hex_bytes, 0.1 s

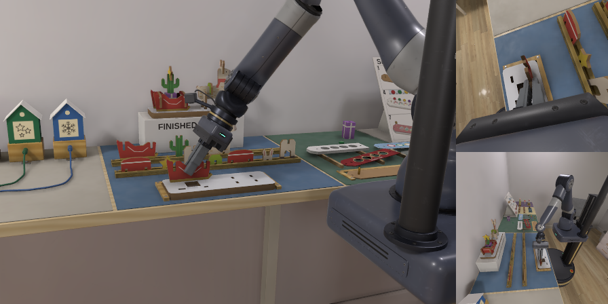R -80 326 970, -52 83 -19, -33 0 95, 5. Base. Camera 371, 1 28 96, 100 -3 0

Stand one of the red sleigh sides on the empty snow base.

800800800800800800D0A800800800
